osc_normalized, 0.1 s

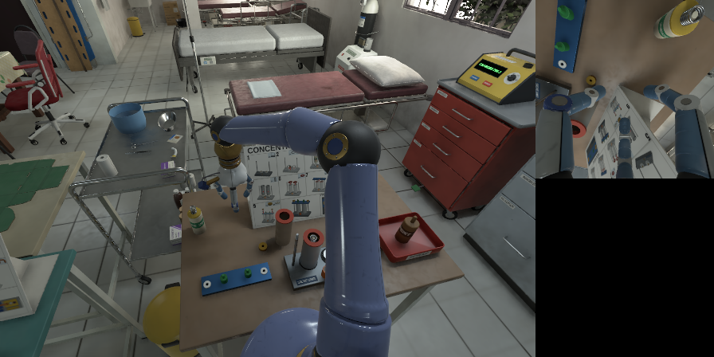R 554 113 175, -1 -1 -100, 100 -10 -1, 61, tips 0 -39 146, 33 19 147, -33 19 147. Base. Camera 21 132 760, 71 -16 -69, -23 -97 0

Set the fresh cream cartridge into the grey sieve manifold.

[0.039, 0.140, -0.004, 0.000, 0.000, 0.000, 0.15, 0.000, 0.000, 0.000, 0.000, 0.000, 0.000, 0.000, 0.000, 0.000, 0.000, 0.000, 0.000]
